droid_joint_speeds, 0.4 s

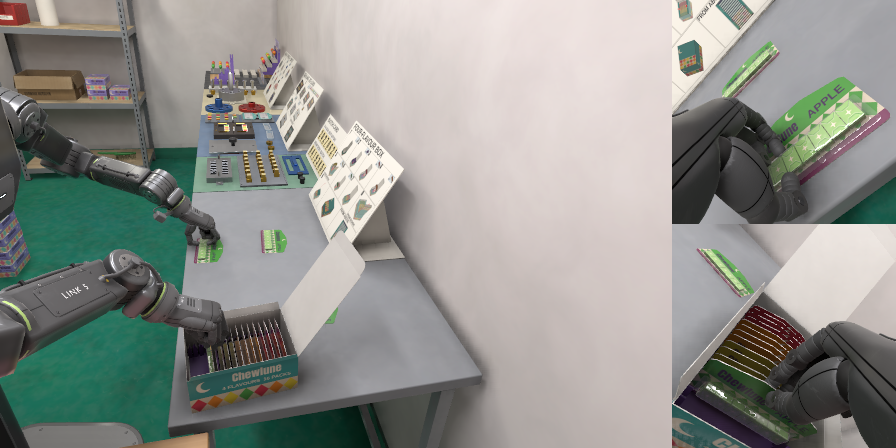R joints 85 43 -111 118 26 -59 87, 511 -102 88, 14 3 -99, 96 22 14, 0, tips 13 33 104, 21 41 105, 5 42 105, -8 36 47, -18 35 43. L joints -22 53 -1 123 23 -60 42, 396 347 -2, 0 0 -100, -99 -16 0, 9, tips 14 -23 90, 15 -52 91, 6 -37 60, -8 -34 53, -17 -33 48. Torso joints 744. Base. Camera 666 -661 643, 8 87 -49, 100 -5 6

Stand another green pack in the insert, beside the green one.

[-0.01, 0.00, 0.00, 0.00, -0.01, 0.00, 0.01, 1.00, -0.006, -0.040, 0.015, 0.010, 0.024, 0.010, 0.003, 0.020, 0.009, 0.000, 0.000, 0.000, 0.000, 0.000, 0.000, -0.01, 0.03, 0.04, 0.07, 0.04, -0.06, 0.02, 1.00, 0.000, -0.002, 0.002, 0.002, 0.007, 0.000, 0.000, 0.000, -0.010, 0.000, 0.000, -0.003, 0.000, 0.000, -0.007, 0.000, 0.000, 0.000, 0.000]
